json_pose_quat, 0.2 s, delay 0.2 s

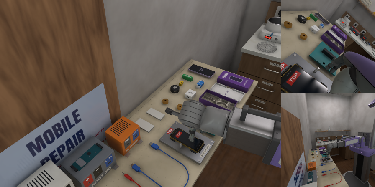R 592 -166 962, 0 0 -100, -25 -97 0, 62, tips 15 9 122, 24 86 123, 6 86 123, -9 32 78, -18 32 70. Base. Camera 539 393 1618, 35 -68 -65, -91 -42 -5
{"arm": {"position": [0.592, -0.166, 0.962], "rotation": [0.002, -0.992, 0.127, -0.001], "gripper": 0.062, "thumb": [0.015, 0.009, 0.122], "index": [0.024, 0.086, 0.123], "middle": [0.006, 0.086, 0.123], "ring": [-0.009, 0.032, 0.078], "little": [-0.018, 0.032, 0.070]}, "base": [0.000, 0.000, 0.000]}

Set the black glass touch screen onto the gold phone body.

{"arm": {"position": [0.592, -0.169, 0.953], "thumb": [0.015, 0.009, 0.123], "ring": [-0.009, 0.031, 0.077], "little": [-0.018, 0.032, 0.071]}}
